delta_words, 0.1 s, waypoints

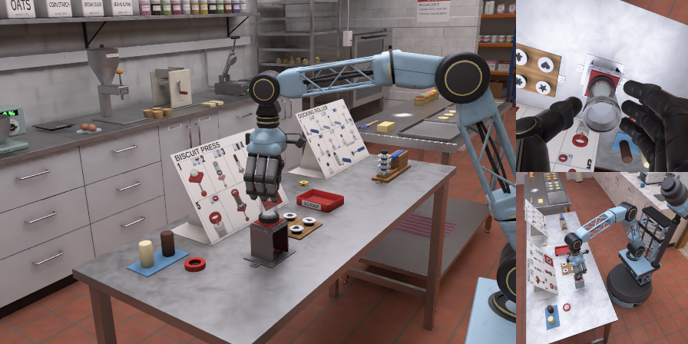R 17 455 1274, -1 100 0, -39 0 -92, 55, tips 0 -40 176, 30 38 178, 0 38 178, -30 38 178. Base. Camera 661, -1 30 95, 100 3 0

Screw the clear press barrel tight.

R left 1 away 1 ccw 21 close 1t500500500i500500500m500500500r500500500 B500500500
